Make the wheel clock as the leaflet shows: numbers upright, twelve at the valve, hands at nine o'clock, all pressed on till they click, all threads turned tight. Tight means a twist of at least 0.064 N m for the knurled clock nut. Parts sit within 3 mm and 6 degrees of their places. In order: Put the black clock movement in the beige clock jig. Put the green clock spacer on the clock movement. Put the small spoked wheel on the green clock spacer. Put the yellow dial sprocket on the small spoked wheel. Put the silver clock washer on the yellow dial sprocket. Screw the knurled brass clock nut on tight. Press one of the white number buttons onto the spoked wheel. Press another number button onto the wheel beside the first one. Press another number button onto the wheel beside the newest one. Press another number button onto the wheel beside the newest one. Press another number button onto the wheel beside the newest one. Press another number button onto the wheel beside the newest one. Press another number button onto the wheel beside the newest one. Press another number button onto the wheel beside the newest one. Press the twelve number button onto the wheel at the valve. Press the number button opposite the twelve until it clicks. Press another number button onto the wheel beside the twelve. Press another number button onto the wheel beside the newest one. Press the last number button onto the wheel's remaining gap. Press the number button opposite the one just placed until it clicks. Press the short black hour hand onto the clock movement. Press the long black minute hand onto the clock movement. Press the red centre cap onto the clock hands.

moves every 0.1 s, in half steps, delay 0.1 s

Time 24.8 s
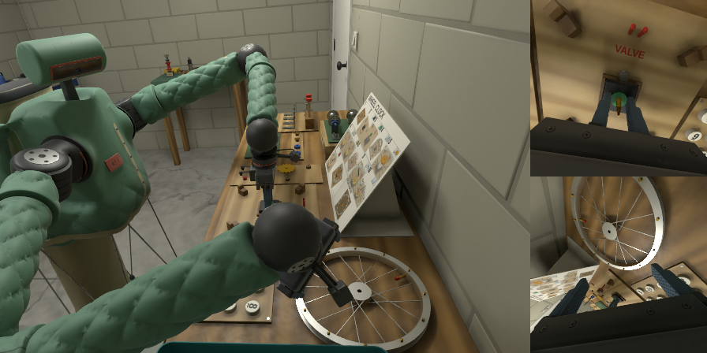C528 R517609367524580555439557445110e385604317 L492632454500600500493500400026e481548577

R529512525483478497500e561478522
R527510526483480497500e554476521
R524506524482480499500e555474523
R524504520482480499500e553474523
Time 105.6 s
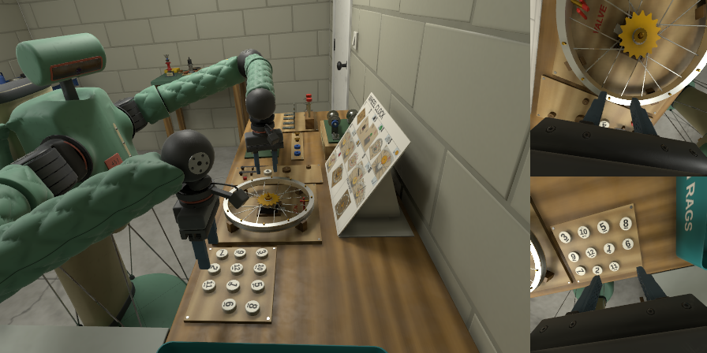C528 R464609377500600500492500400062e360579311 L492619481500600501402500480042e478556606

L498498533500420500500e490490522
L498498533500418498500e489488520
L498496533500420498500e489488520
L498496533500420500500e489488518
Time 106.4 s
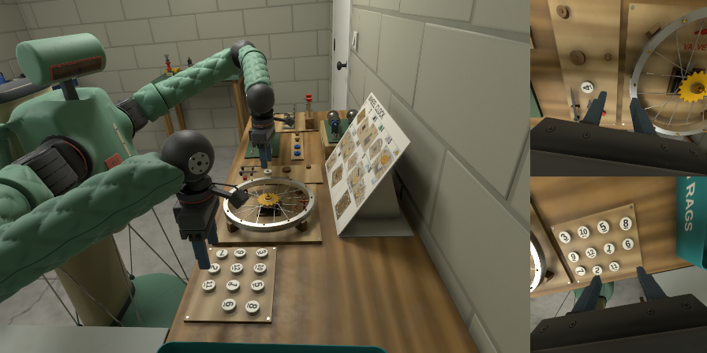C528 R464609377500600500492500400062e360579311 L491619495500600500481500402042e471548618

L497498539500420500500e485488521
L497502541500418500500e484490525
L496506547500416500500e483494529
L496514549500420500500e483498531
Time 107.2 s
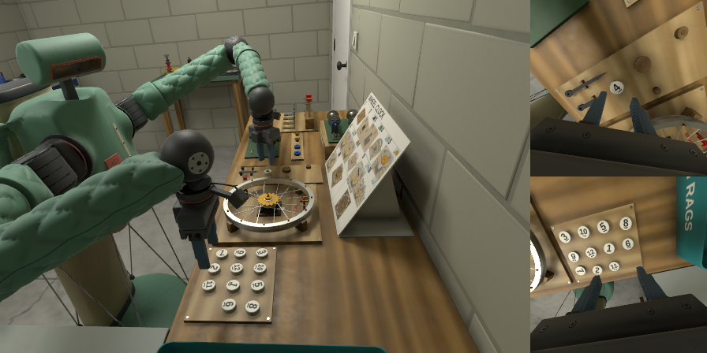C528 R464609377500600500492500400062e360579311 L491627512500600500569500428042e462545632

L497520507
L496510503
hold
L498498502
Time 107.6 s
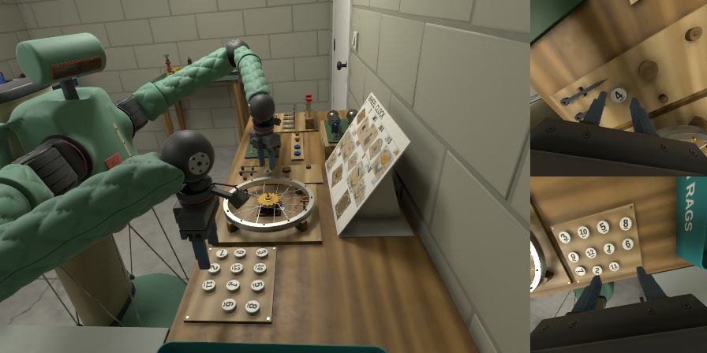C528 R464609377500600500492500400062e359579311 L491632513500600500569500427042e463549633

hold
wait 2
L498510502
L498522502500502498500
L498526502
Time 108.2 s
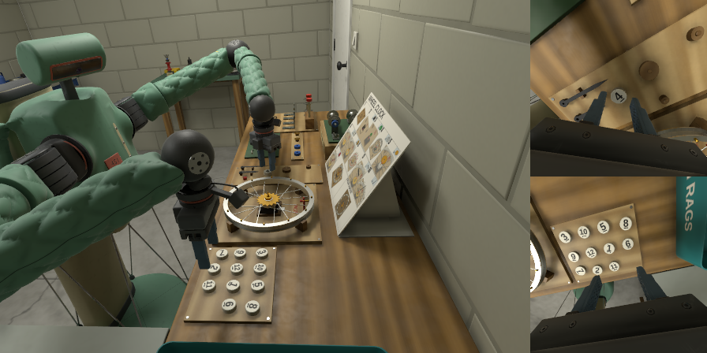C528 R464609377500600500492500400062e360579311 L491633513500600500569500427042e463549633

L498518500
L498510500
hold
hold
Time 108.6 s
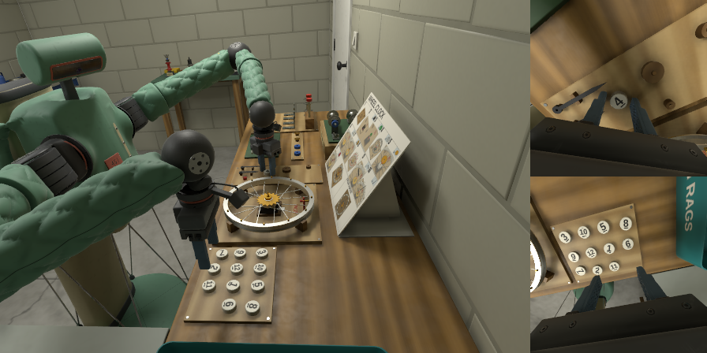C528 R464609377500600500492500400062e359579311 L491637513500600500568500427042e464551633

L498496502500500500460
L498496502500500500460
L498498502500500500460
L498498502500500500490
L498498502500500500490
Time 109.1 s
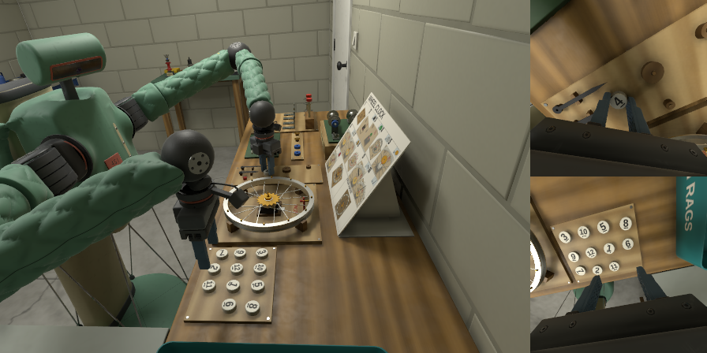C528 R464609377500600500492500400062e359579311 L491637513500600500568500427028e464551633

L498498500500500500490
Le505496491
hold
L498498502
hold
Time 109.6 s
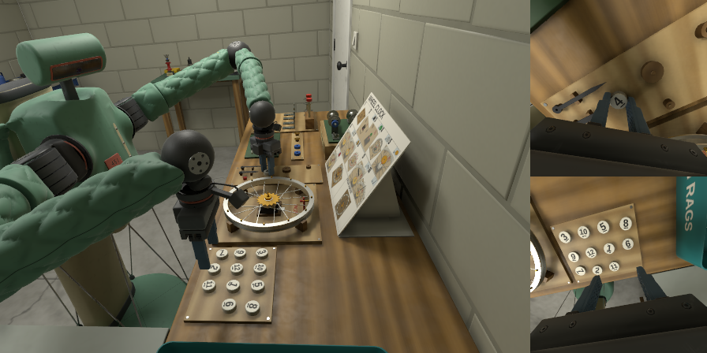C528 R464609377500600500492500400062e360579311 L491637513500600500568500427028e464550632

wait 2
L498484502
L498468500
L496444489
L491428473500502500500
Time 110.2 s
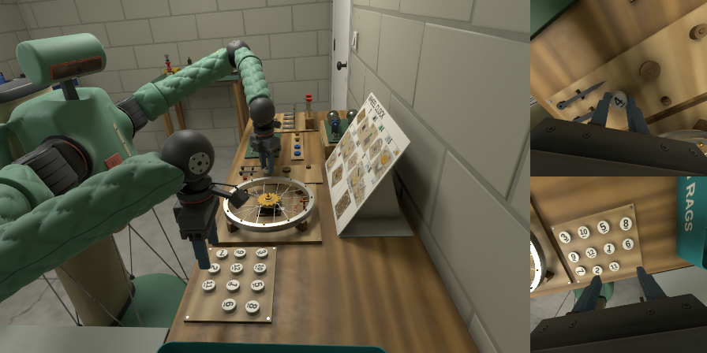C528 R464609377500600500492500400062e360579311 L491633513500600500568500427028e463549632

L486432446500508500500e518468450
L482450420500520500500e532474425
L479472404500542500500e542488412
L479490402500564500500e545508409
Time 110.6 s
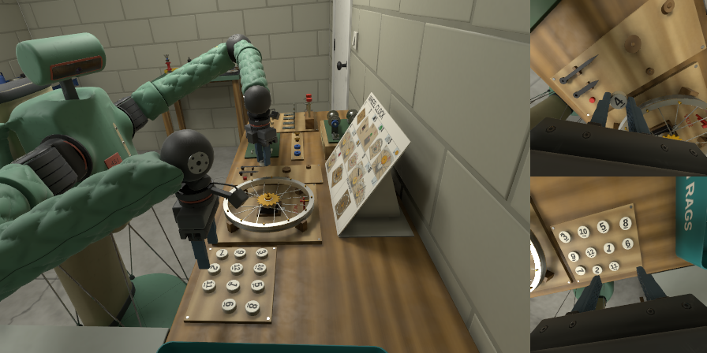C528 R463609377500600500492500400062e359579311 L488621499500600501560500420028e466543624

L481496412498576500500e542518416
L482496420498578500500e539524422
L483498426498578500500e535524423
L483498428500576500500
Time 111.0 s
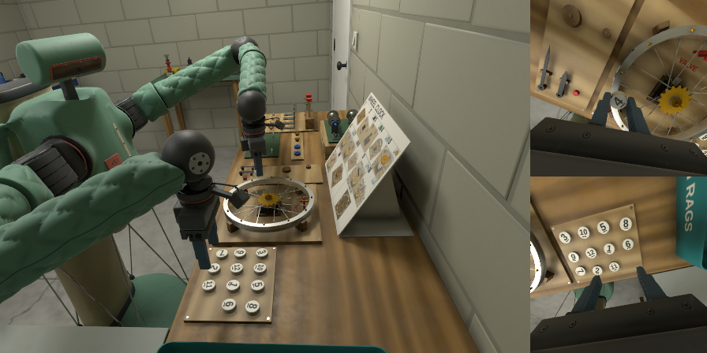C528 R464609377500600500492500400062e360579311 L485620481500600500510500401028e473544607

L483498428500576500500
L483498426500578500500
L483498426498578500500e525526423
L483496424498580500500e522524417
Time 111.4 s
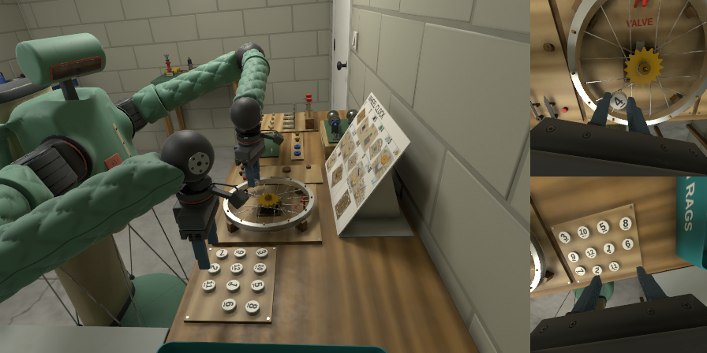C528 R464609377500600500492500400062e360579311 L481621465500600500456500410028e479548592

L481496416500578498500e521524409
L480498406500576498500e519528397
L479498400500556500500e514524392
L479498400500536500500e508518393
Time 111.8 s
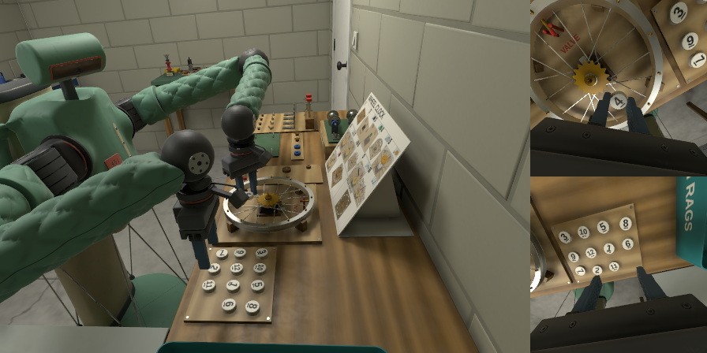C528 R464609377500600500492500400062e360579311 L478621446500600500416500446028e482552574

L481500416498518500500e504516404
L485500436e500510427
L490504465e500512455
L493506483e501512471
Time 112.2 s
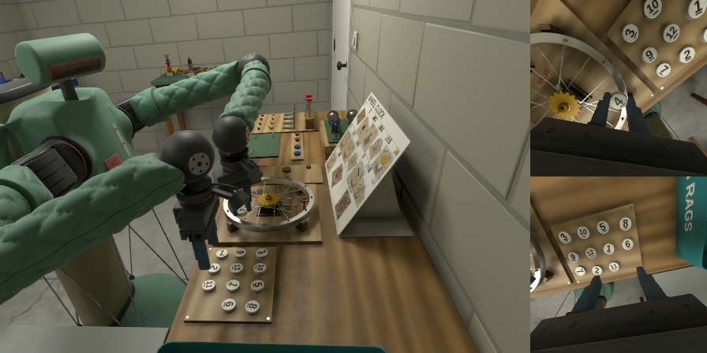C528 R464609377500600500492500400062e360579311 L474621430499600500410499457028e483553557

L497506496e503516483
L498502500e504516485
L498500502
hold
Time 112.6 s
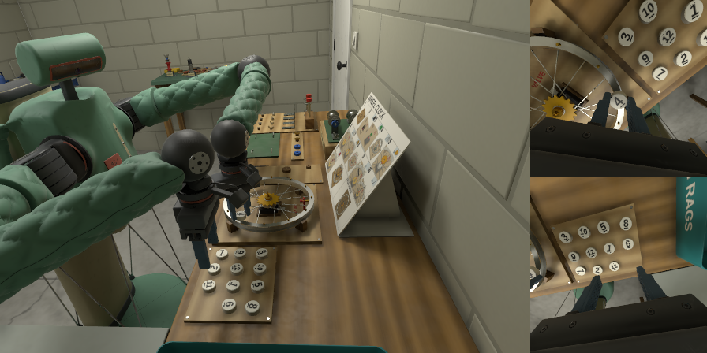C528 R464609377500600500492500400062e360579311 L474623428499600500410499456028e483554554

hold
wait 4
L498504502
L497510505500502498500
L497518505
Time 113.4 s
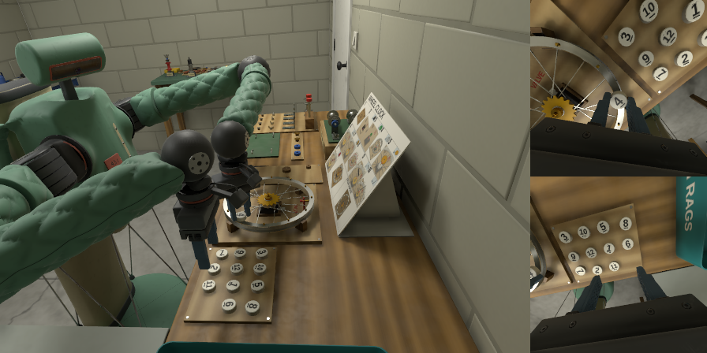C528 R464609377500600500492500400062e360578311 L474624428499600500410499456028e483555554

L498520502
L498520502
L498518502
hold
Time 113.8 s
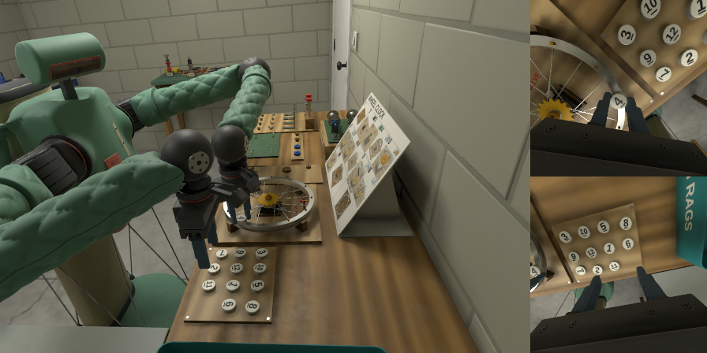C528 R463608377500600500492500400062e360578311 L474626429500600499410500457028e484556554

hold
L500510500
L500500500
L500498500
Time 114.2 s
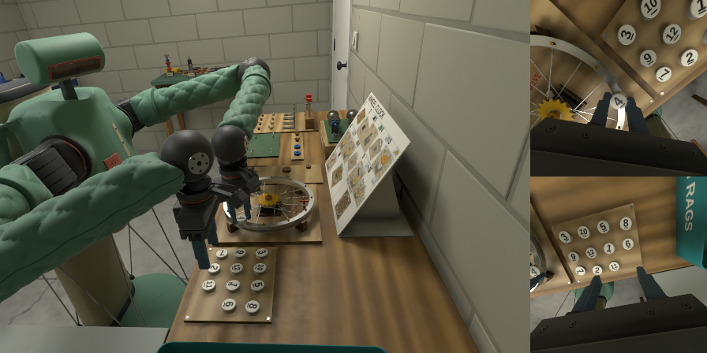C528 R464609377500600500492500400062e360578311 L474626428500600500410500457028e484557554

hold
L498498502
hold
L498498502500500500517
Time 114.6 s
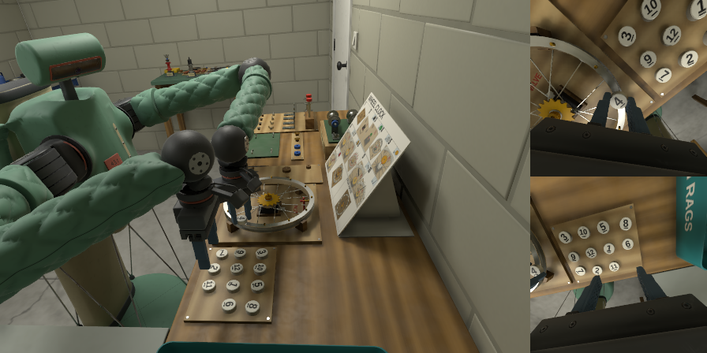C528 R464609377500600500492500400062e360579311 L474626428501600500410500457028e484557554

hold
hold
hold
R498496502 L496494503
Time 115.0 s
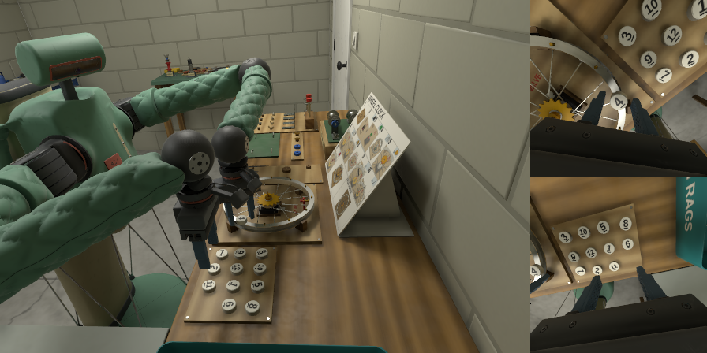C528 R464609377500600500492500400062e360578311 L474626428501600500410500457045e484557554

R507492503 L496482503
R519488507 L499466504e496490490
R546490510500496500500 L498438514e493474505
R569496514500490500480 L500420533500498500500e492466522
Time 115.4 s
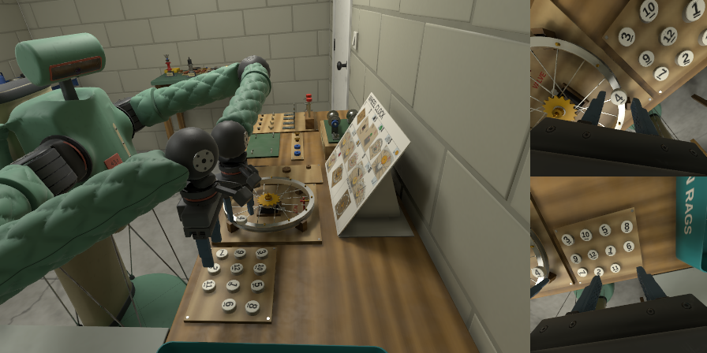C528 R467608378500600500492500400062e362578311 L474622429500600500410500457045e483555554

R578512517500484500500 L499426565500492500500e493470554
R572528516500482500500 L498450594500486500500e496480580
R553556511500480498500 L498470618500476500500e493488603
R532574509500480498500 L497486624500468502500e491496611
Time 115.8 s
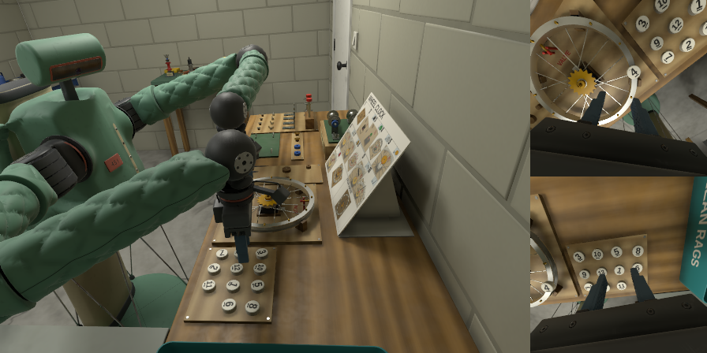C528 R482612380499600500504500400042e376575314 L475609443501600500413500451045e481547567

R513582502500486498500 L498496628500460502500e484496617
R504570501500492498500 L498498628500456500500
R498550500 L498498630502452500500
R496530503 L498498630500450500500e466502620
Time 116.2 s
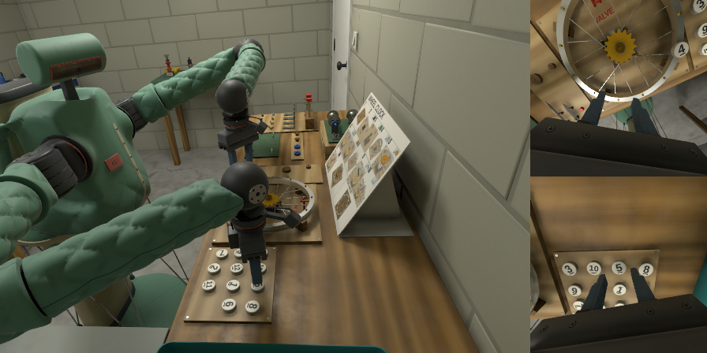C528 R485628381500600500513500401042e378579315 L475609470501600499431500428045e477544593

R498514502 L501498632500448502500e458500619
R498504502 L499498632500448502500e453504616
R498500500 L500498628502452500500e450510610
L500496628502456500500e444514611
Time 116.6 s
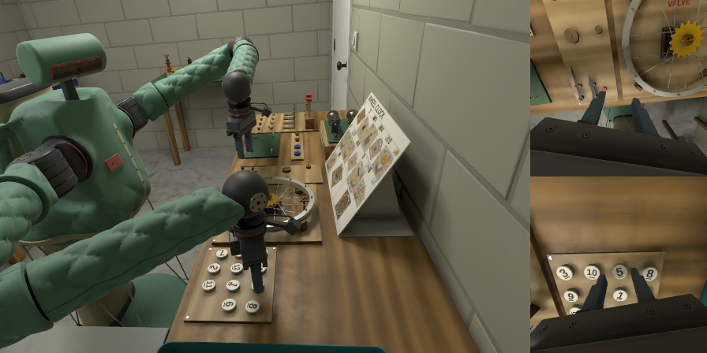C528 R485631381500600500513500401042e378580314 L475609497500600499462500407045e468544620

L500498628500460500500e438520610
L499496624500466500500e435522605
L499498612500476500500e438524590
L497498588502486502500e453522567
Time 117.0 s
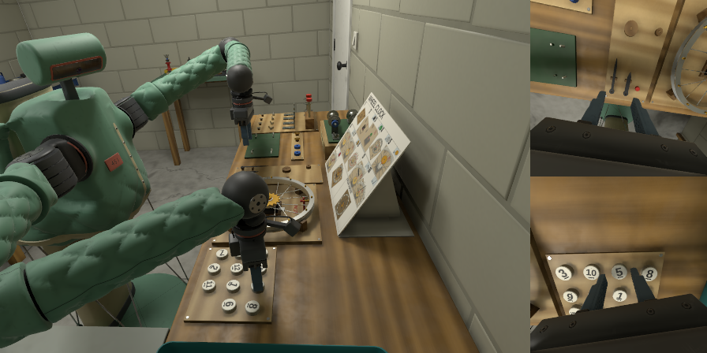C528 R485632381500600500513500401042e377580314 L475609523501600499489500401045e454547645

L498498561e469518544
L498498537
L499498518
L499498508500500500500
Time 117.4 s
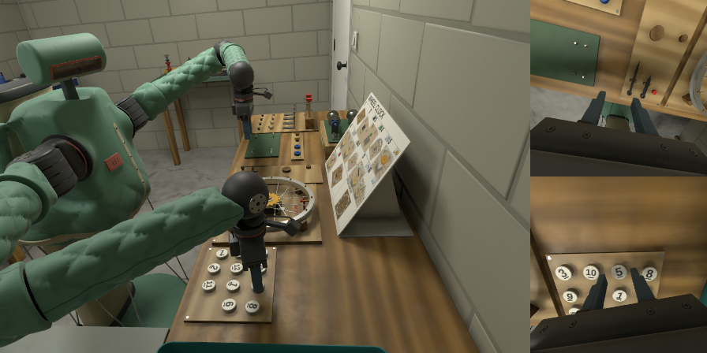C528 R485632381500600500513500401042e377580314 L476609534500600500493500400045e445550656

hold
hold
R498506500
R498518498
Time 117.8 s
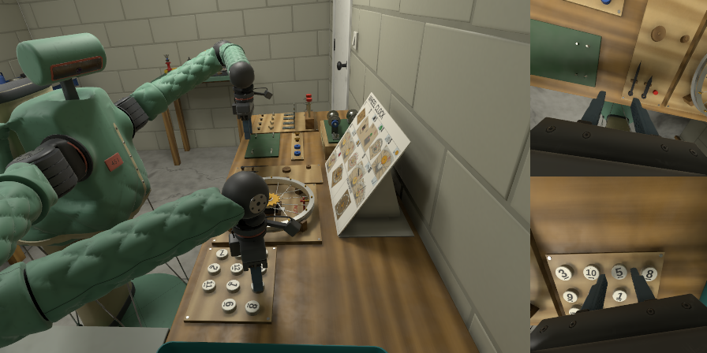C528 R485632381500600500513500401042e377580314 L476609534500600500493500400045e445550657

R498522498
R498518500
R498510502
hold
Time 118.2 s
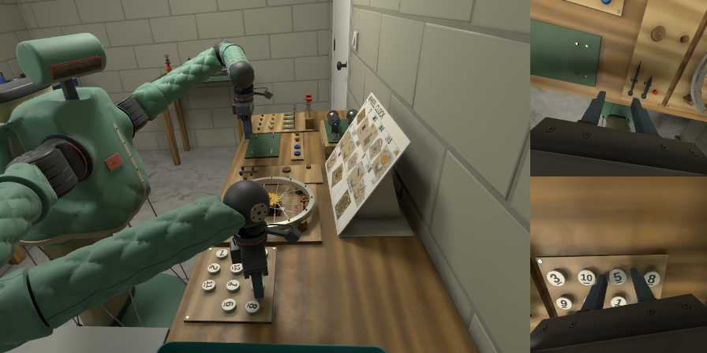C528 R485637380500600500513500401042e377582314 L476609534500600500493500400045e445550657

hold
R498496502498500500460
R498496502500500500460
R498496502500500500464
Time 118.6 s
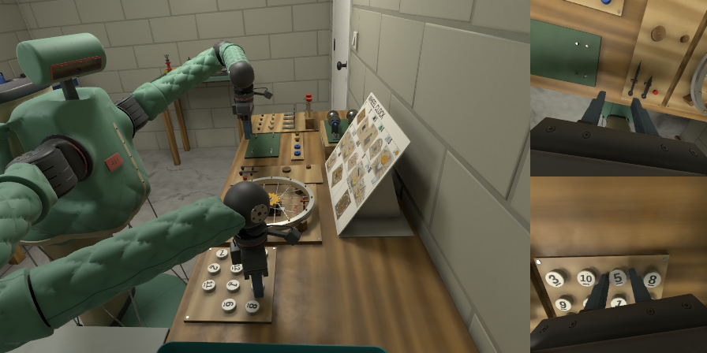C528 R485637380500600500513500401029e377582314 L476609534500600500493500400045e445550657

hold
hold
hold
R498482502
R497466505
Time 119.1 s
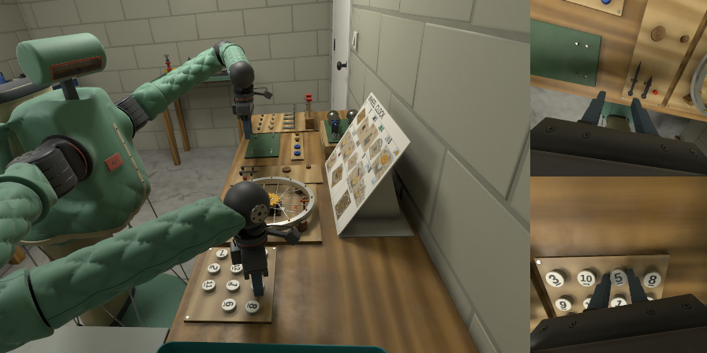C528 R485637380500600500513500401029e377582314 L476609534500600500493500400045e445550657

R493440516
R487426533e522476508
R476432563500502500500e528470511
R467452589500508500500
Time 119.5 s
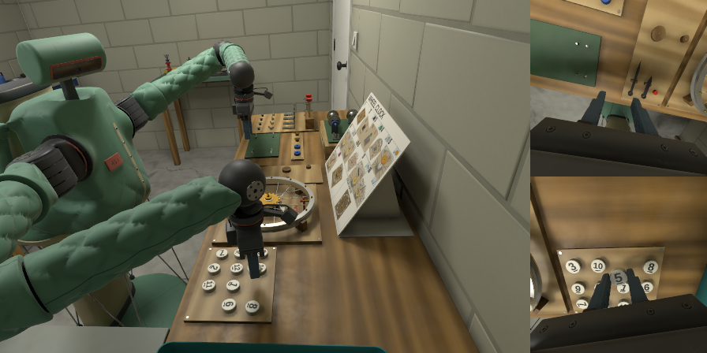C528 R484625384500600500512500401029e378579315 L476609534500600500493500400045e445550657

R460474606500512500500
R457488615500516502500
R455498617500518502500
R454498620500518500500e566482527
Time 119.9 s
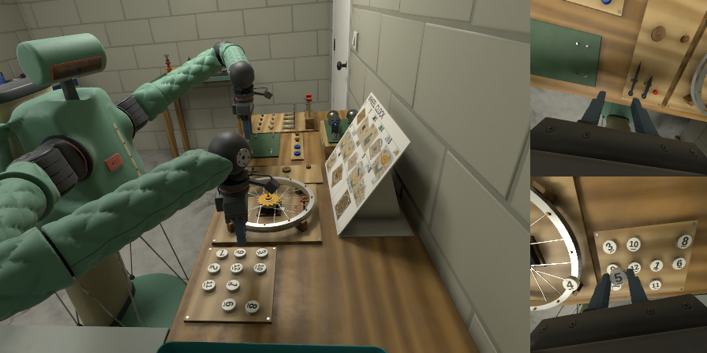C528 R476621406500600499503499400029e385575317 L476609534500600500493500400045e445550657

R454498620502516500500e569474533
R455496615502514500500
R461498600
R468500583500504500500
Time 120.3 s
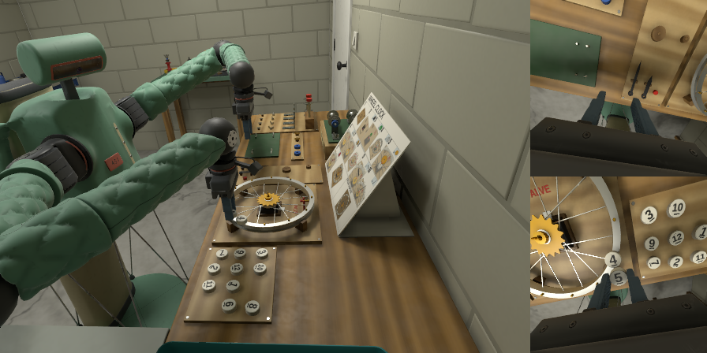C528 R467621431500600499492500400029e398570323 L476609534500600500493500400045e445550656

R479504556
R486508535
R492508514
R497504505
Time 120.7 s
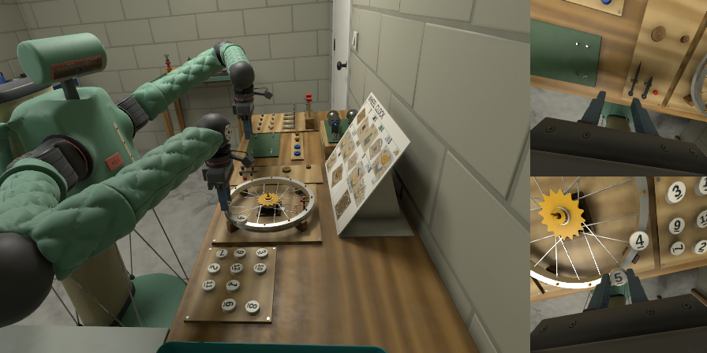C528 R463622441500600499491499400029e408569328 L476609535500600500493500400045e445550656

hold
hold
R498498500
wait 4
R498498498
hold
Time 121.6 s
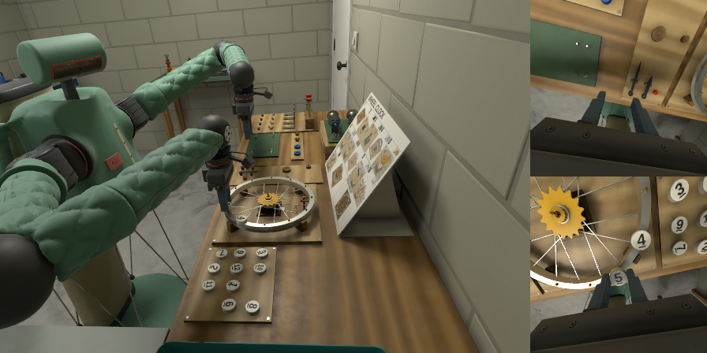C528 R463623441500600500491500400029e408569328 L476609535500600500493500400045e445550656

hold
hold
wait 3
R500502500
R502510500e507504503
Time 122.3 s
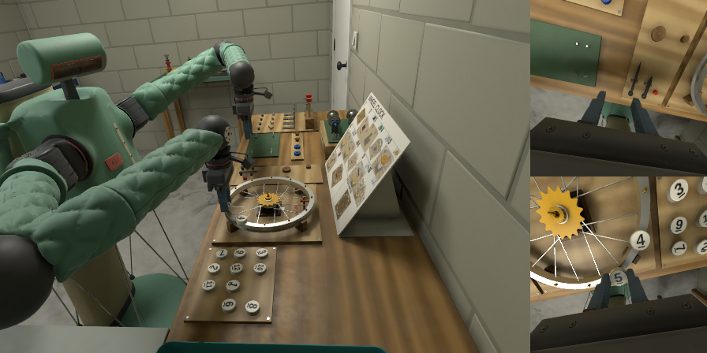C528 R463623441500600500491500400029e408569328 L476609535500600500493500400045e445550656

R502518500e507506503
R500522500500498500500e506510501
R498520500
R498518500500500500500
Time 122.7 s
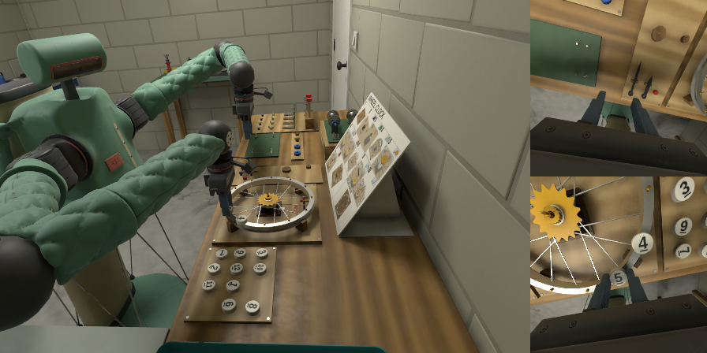C528 R464626441500600500492500400029e408570328 L476609535500600500493500400045e445550656

hold
hold
R498508498
R498500498
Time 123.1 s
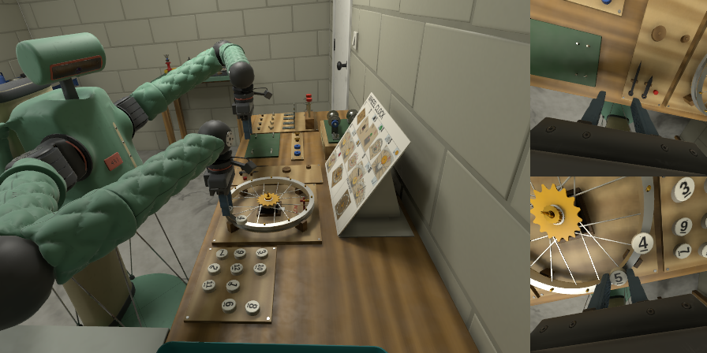C528 R464626441500600500492500400029e408570328 L476609535500600500493500400045e445550656

R498498498
hold
hold
hold
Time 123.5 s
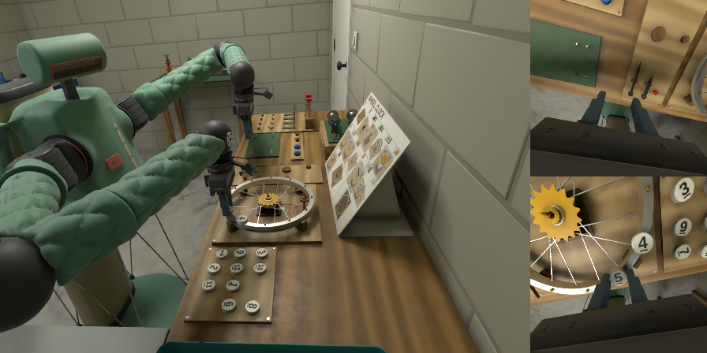C528 R464626440500600500492500400029e408570328 L476609535500600500493500400045e445550656

R496498501500500500516
hold
hold
hold
R498496500
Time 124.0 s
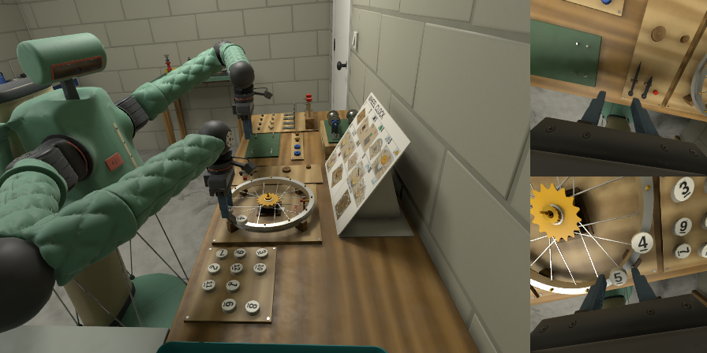C528 R464626440500600500492500400045e408570328 L476609534500600500493500400045e445550656

R500484500
R499474494
R500472476
R504476451500500500497
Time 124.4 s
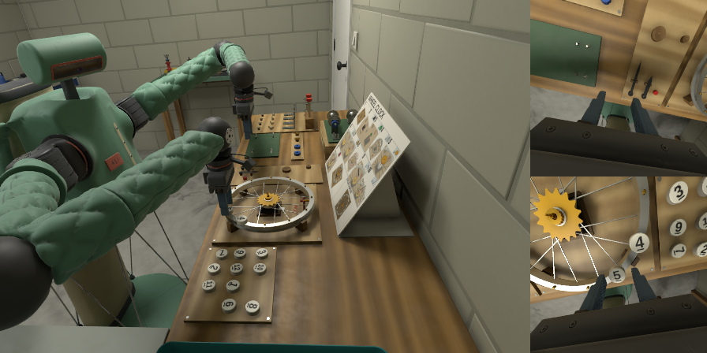C528 R464623439500600500492500400045e407570328 L476609535500600500493500400045e445550656

R507484422500498500500e442510469
R509492397500496500500e422516461
R510496385500494500500e414522458
R510498383500494500500
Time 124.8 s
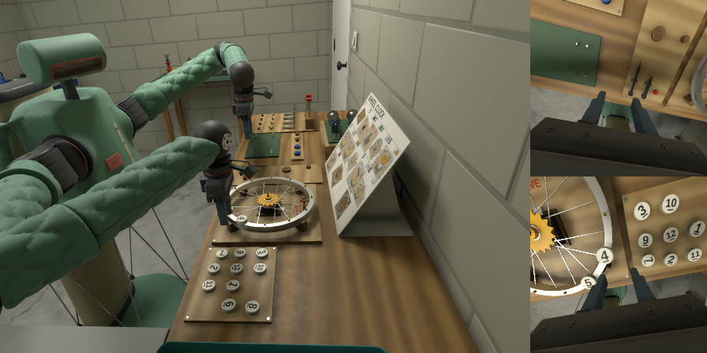C528 R466621422500600500494500400042e394571321 L476609534500600500493500400045e445550656

R510498385500492500500
R512498384498492500500
R512498384498492500500
R512498382498494498500e440518484
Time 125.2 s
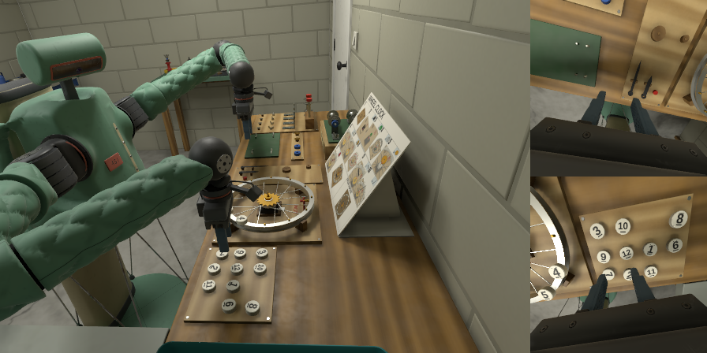C528 R468621397500600500499500400042e376577314 L476609534500600500493500400045e445550657

R510504385500496498500e447514489
R509512397500496500500e460512493
R507530424498498500500
R505540448
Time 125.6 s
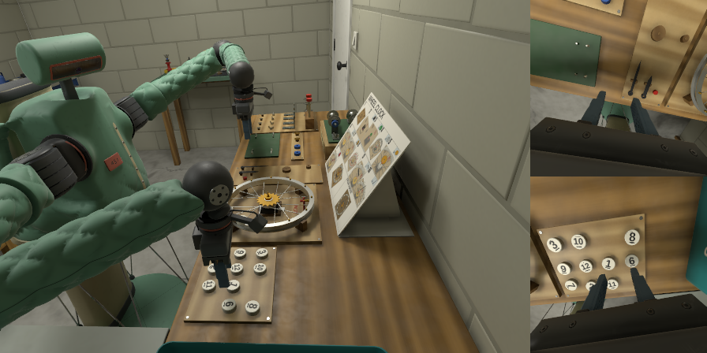C528 R470624374499600501503501400042e362581311 L476609534500600500493500400045e445550657

R502538475
R499524492
R498512502
R498504502
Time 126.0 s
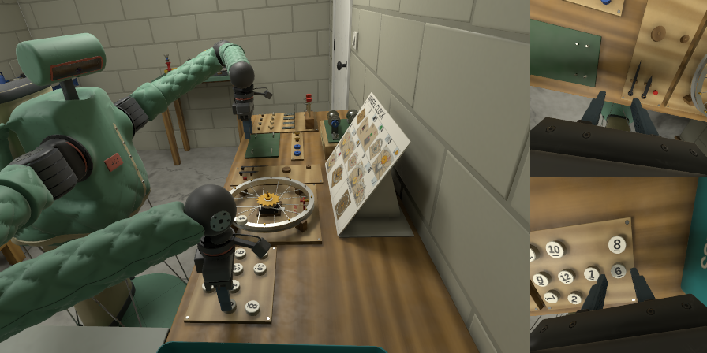C528 R471631368499600500503500400042e359583310 L476609534500600500493500400045e445550657

R498500502
hold
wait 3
R499496504
hold
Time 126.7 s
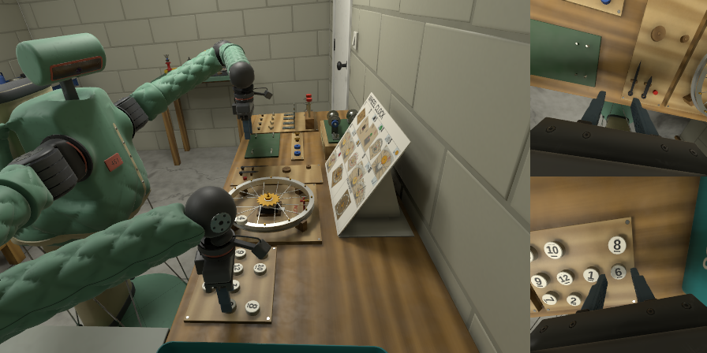C528 R471632368500600500503500400042e359584310 L476609534500600500493500400045e445550657

R499496504
hold
hold
R496508501
R496518501
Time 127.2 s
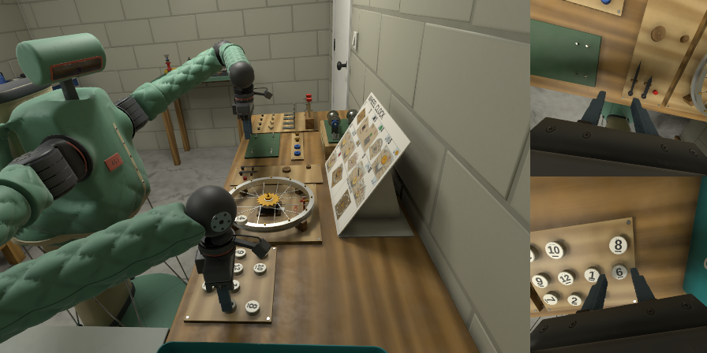C528 R471632369500600500503500400042e359584310 L476609534500600500493500400045e445550657

R498522500
R498518502
R498510502
hold
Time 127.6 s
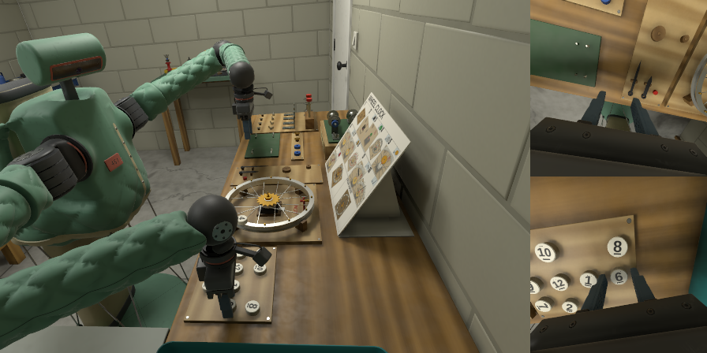C528 R471637369500600500503500400042e359585310 L476609534500600500493500400045e445550657

hold
R498494502500500500460
R498496502500500500460
R498496502500500500464
